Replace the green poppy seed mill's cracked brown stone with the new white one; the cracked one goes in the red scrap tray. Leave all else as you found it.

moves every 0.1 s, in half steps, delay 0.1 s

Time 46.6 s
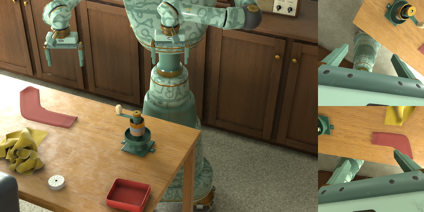C536 R411744655500600501400500502110e393719718 L510739651499600500400499502110e582695655

hold
B500500504
B500500515
B500500529
L502500500 B500500544
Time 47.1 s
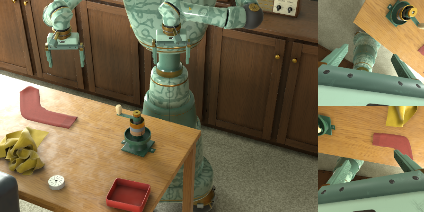C536 R413744652500600501400500499110e393719716 L512739651499600500400499499110e584695657

R502498500 B500500556
B500500565
B500500571
B500500575
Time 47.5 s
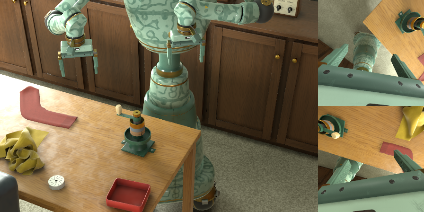C536 R429744637500600501402500482110e398719698 L527739652499600500402499483110e595695669

B500500574
B500500571
B500500564
B500500555
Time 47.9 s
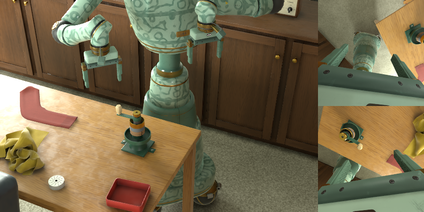C536 R453744622500600501408500462110e409719674 L545739657499600500408499462110e608695688

B500500542
B500500528
B500500514
hold
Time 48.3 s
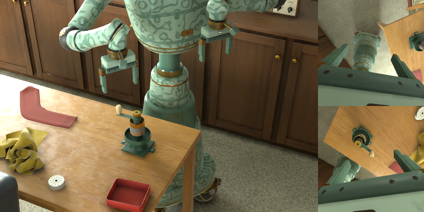C536 R466744616500600501412500452110e419719661 L554739661499600499412499452110e614695701

hold
L512472479 B500500500
L525446456
L530438448
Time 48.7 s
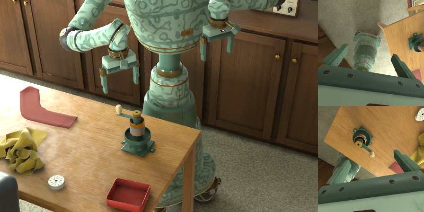C536 R466744616500600501413500451110e419719661 L555736658500600499412499452110e614694701

L525448458
L514466475
hold
hold
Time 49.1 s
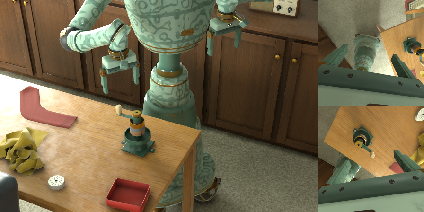C536 R466744616500600501413500451110e419719661 L560727651499600500412499452110e614685698

hold
hold
R500498496498498502500
R501496492494494504500
R499492484489488507500
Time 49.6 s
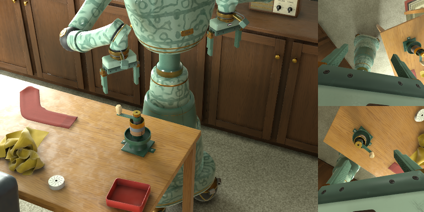C536 R466744615499600500413499451110e419719660 L560727651500600500412499452110e614685698

R500488476483482511500
R502484470479478513500e497484486
R505480464475474514500e495480484
R507474456471468516500e495478480
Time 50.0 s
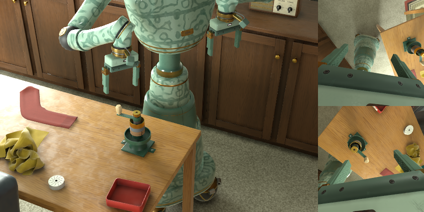C536 R467742609492599487421485440110e419717658 L560727651500600500412499452110e614685698

R512468451467462520500e498476478
R518460447464458522500e496472478
R524452446460456523500e496468478
R532444446456452525500e493466479
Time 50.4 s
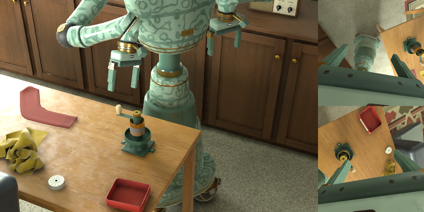C536 R470735599486590460445459427110e418711653 L560727651500600500412499452110e614685698

R540436447454446527500e491464479 Le496506498
R550432451452442529500e489460481
R559428460452440529500e487456483
R568420469450436530500e487454485
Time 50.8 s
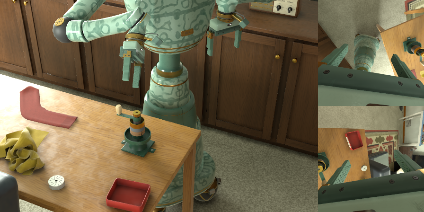C536 R479722588492569428485428433110e417703649 L560727651500600500412499452110e614686698

R574418477450434532500e485454487
R579416486448434532500e485452491
R582412498445434534500e484452493
R585410510443434536500e484452495
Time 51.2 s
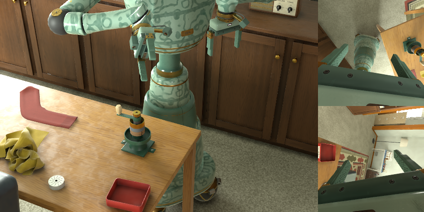C536 R495704583518539410530410467110e414694645 L560727651500600500412499452110e614686698

R585412522439434540500e482454499
R580414532437434542500e480454505
R575424545435436541500e481456507
R570434561435438541500e479458509
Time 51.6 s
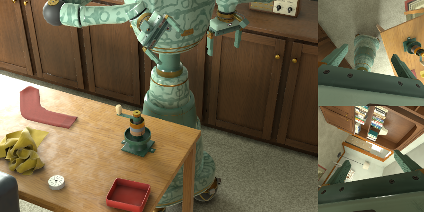C536 R512687588553511416557422527110e411684645 L560727651500600500412499452110e614686698

R563446573433438541500e477462512
R554458582433438541500e479464515
R544474591435440539500e483468515
R535488597437440536500e485474513
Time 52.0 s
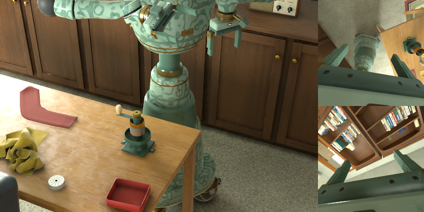C536 R524677603584498446550466579110e408676647 L560727651500600500412499452110e614686698

R529500598442438532500e489480509
R521510598446438530500
R511520597452438531500
R501530592456440531500
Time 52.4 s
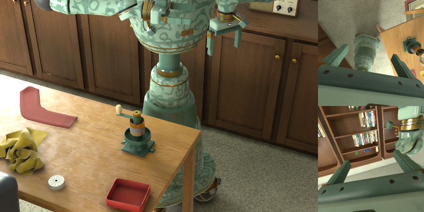C536 R529677624599505487513511599110e405672649 L560727651500600500412499452110e614686698

R492540582460442533500e507486490
R481548569461446535500e511482487
R470552554463448537500e509486489
R459558539463452541500e511486485
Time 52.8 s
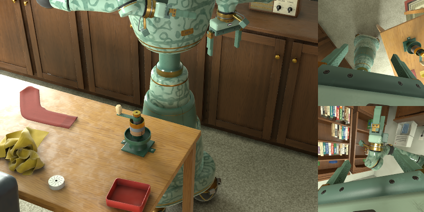C536 R527686640593529522468537587110e406669648 L560727651500600500412499452110e614686698

R450558523465456544500e513484485
R441558508465462544500e511484487
R436554495465466544500e511486491
R433546483465470544500e511482491 Le500502500
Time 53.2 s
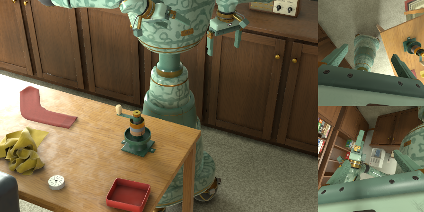C536 R516699644570562535433541562110e408666646 L560727651500600499412499452110e614686698

R432540471467474542500e513484491
R432532463469478540500e508482495
R433524457469480540500
R435514457471484538500
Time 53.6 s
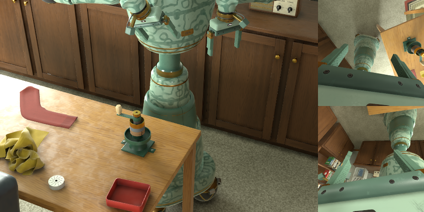C536 R501707638542586528413530539110e409663645 L560727651500600500412499452110e614686698

R439508456473486534500
R445502456474488530500
R451498458476490528500
R457494463480492525500
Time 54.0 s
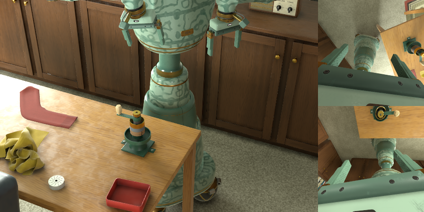C536 R489708629519597514404515525110e410661644 L560727651500600500412499452110e614686698

R464492465482494521500
R470492472485496519500e504484498
R475492478489496515500
R483494485493498510500
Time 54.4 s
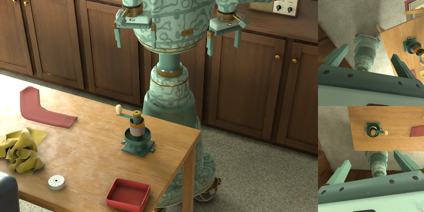C536 R481707622504600503402503520110e411659644 L560727651500600500412499452110e614686698

R491496491496498506500
hold
hold
hold
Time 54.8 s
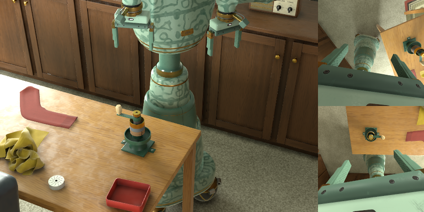C536 R479706620500600500402500519110e411657644 L560727651500600500412499452110e614686698

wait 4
R500500502 L500500500
R500506502e500512500 L500508500502500500500e504484496
R500516502e500524498 L500518500e510478495
R500528500e500536498 L500528500e510486495
R500538500e500544496 L500536500e510498495
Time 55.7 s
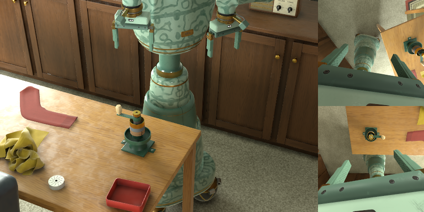C536 R479708620500600500402500519110e411660644 L560729651500600500412500452110e615683698

R500546500e500550496 L500544500e508508495
R500548500e500552496 L500546502e508514495
R500546500e500550496 L500544500e506518494
R500542500e500546496 L500542500e506522494
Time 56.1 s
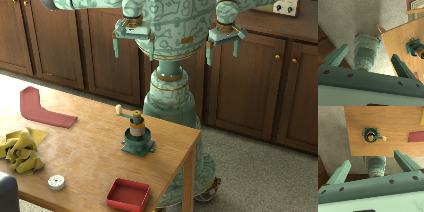C536 R479718620500600500402500519110e411670643 L560738651500600500412500452110e617685697

R500540502e500546496 L500540500e504524494
R500534502e500540496 L502534502e504522494
R500534500e500538496 L500532502e504520494
R500532500e500538496 L500532502e505522492
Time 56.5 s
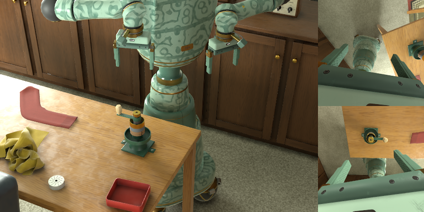C536 R479726620500600500402500519110e411679642 L560747651500600500412500452110e618690695

R500540502e500546496 L500540500e505528492
R500538500e500544496 L500538500e505526492
R500538500e500542496 L500536500e505524492
R500536500e500542494 L500536500e505526492
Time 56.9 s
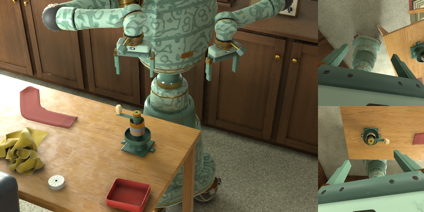C536 R479734620500600500402500519110e411688641 L560755651500600500412500452110e619695694

R500536502e500542494 L500538500e505526492
R500536502e500542496 L500538500e505524492
R500536502e500542496 L500536502e505524492
R500534502e500538494 L500532502e505524492
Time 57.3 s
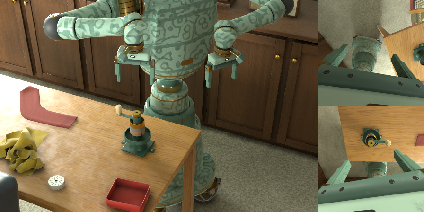C536 R479742620500600500402500519110e411697641 L560763650500600500412500452110e619700692

R500532500e500538494 L500530500e505524490
R500538500e500544494 L500538500e505526488
R500546500e500552494 L500544502e505530488
R500544502e500550494 L500544502e505528488
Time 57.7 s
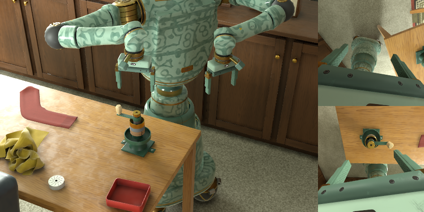C536 R480750620500600500402500519110e411706640 L560771651500600500412500452110e620706690

R500542502e500550494 L500542502e505526488
R500542502e500550494 L498540502e503524486
R500538502e500550494 L498536500e503520488
R498528502e500544494 L500528500e503512490
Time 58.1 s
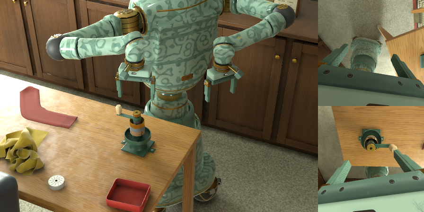C536 R480759620500600500402500519110e411717639 L560780651500600500412500452110e621711687

R498518502e500532496 L500516502e501502492
Re500518498 Le496490496
R500500502
hold
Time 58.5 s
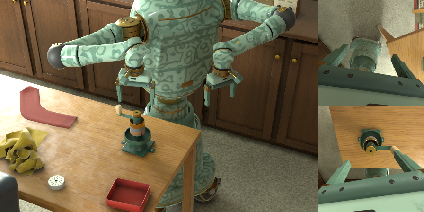C536 R479764620500600500402500519110e411724638 L560784651500600500412500452110e621712686

hold
hold
R500500500500500500460
R500500500500500500460
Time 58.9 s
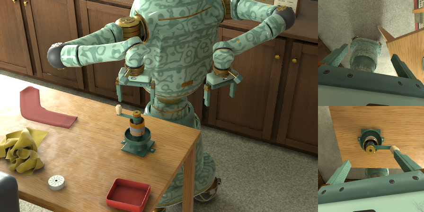C536 R479764620500600500402500519110e411724638 L560784651500600500412500452110e621711686

R500500502500500500460
R500500502500500500486
hold
hold
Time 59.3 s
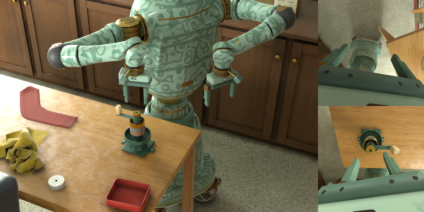C536 R479764620500600500402500519060e411724638 L560784651500600501412500452110e621711686

R500502500500500500484
R500526498
R500554496
R498562498
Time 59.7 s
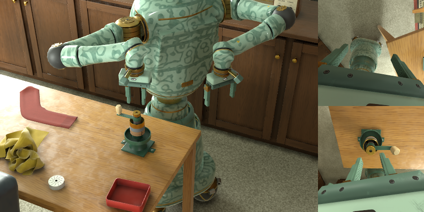C536 R479766620500600500402500519044e411724638 L560784651500600500412500452110e621711686

R498550500
R500528502
hold
hold
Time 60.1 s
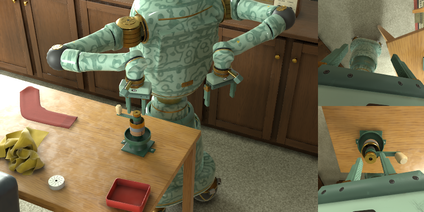C536 R479776620500600501402500519044e410726639 L560784651500600501412500452110e621711686

R500500500
hold
R500500502500500500492
R500502500
R500504498
